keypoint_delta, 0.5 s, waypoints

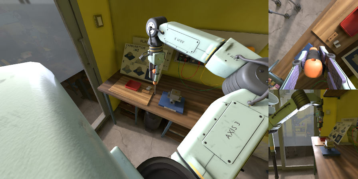R 123 315 442, 11 99 -8, -26 10 96, 30. Base. Camera 1352, 0 69 72, 100 0 0

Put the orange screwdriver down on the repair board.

R352555556521490484576485474
